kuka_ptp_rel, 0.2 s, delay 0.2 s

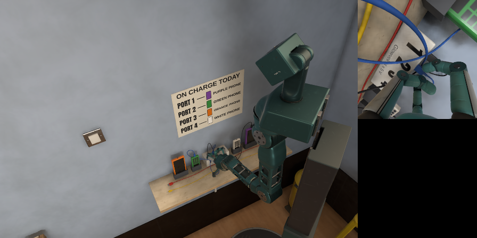R joints 21 -13 100 -12 -56 10, 449 -192 68, 81 -50 -29, 32 -4 95, 27, tips 0 27 108, 18 10 137, -15 9 136. Torso joints 817. Base. Camera -116 713 1285, 51 -57 -65, -81 -58 -12

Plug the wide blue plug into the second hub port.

PTP_REL {A1 0.18, A2 0.70, A3 -0.84, A4 0.17, A5 -0.06, A6 -0.24}
GRIP(39.3)
SET_thumb({thumb_x 0.0, thumb_y -16.0, thumb_z 6.5})
SET_index({index_x 5.5, index_y 2.8, index_z -0.5})
SET_middle({middle_x -0.4, middle_y 0.2, middle_z -0.1})
